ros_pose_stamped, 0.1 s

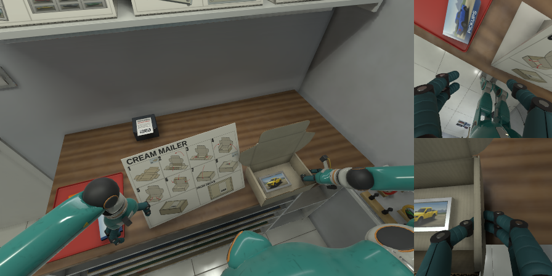R 359 -390 877, 56 6 -82, 2 -100 -6, 3, tips 0 -13 143, 12 7 145, -12 7 145. L 338 322 971, 0 -1 -100, 46 -89 1, 85, tips 0 51 146, 12 -50 147, -12 -50 147. Base. Camera 97 156 1605, 62 -20 -76, -30 -95 1
right_pose: {position: {x: 0.3592, y: -0.3899, z: 0.8770}, orientation: {x: -0.955, y: -0.002, z: -0.295, w: 0.033}}
right_gripper: {position: 0.0033}
right_thumb: {thumb_x: 0.0000, thumb_y: -0.0134, thumb_z: 0.1429}
right_index: {index_x: 0.0115, index_y: 0.0067, index_z: 0.1446}
right_middle: {middle_x: -0.0115, middle_y: 0.0071, middle_z: 0.1448}
left_pose: {position: {x: 0.3379, y: 0.3215, z: 0.9706}, orientation: {x: 0.971, y: 0.239, z: 0.000, w: 0.006}}
left_gripper: {position: 0.0846}
left_thumb: {thumb_x: 0.0000, thumb_y: 0.0515, thumb_z: 0.1456}
left_index: {index_x: 0.0115, index_y: -0.0499, index_z: 0.1469}
left_middle: {middle_x: -0.0115, middle_y: -0.0504, middle_z: 0.1466}
base: {forward: 0.0000, left: 0.0000, turn_left: 0.000}

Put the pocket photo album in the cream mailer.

right_pose: {position: {x: 0.3593, y: -0.3898, z: 0.8767}, orientation: {x: -0.955, y: -0.001, z: -0.294, w: 0.034}}
right_gripper: {position: 0.0000}
right_thumb: {thumb_x: 0.0000, thumb_y: 0.0124, thumb_z: 0.1280}
right_index: {index_x: 0.0115, index_y: -0.0104, index_z: 0.1364}
right_middle: {middle_x: -0.0115, middle_y: -0.0145, middle_z: 0.1329}
left_pose: {position: {x: 0.3630, y: 0.3726, z: 0.9636}, orientation: {x: 0.985, y: 0.175, z: 0.003, w: 0.004}}
left_gripper: {position: 0.0847}
left_thumb: {thumb_x: 0.0000, thumb_y: 0.0516, thumb_z: 0.1456}
left_index: {index_x: 0.0115, index_y: -0.0495, index_z: 0.1469}
left_middle: {middle_x: -0.0115, middle_y: -0.0507, middle_z: 0.1466}
base: {forward: 0.0001, left: 0.0001, turn_left: 0.000}
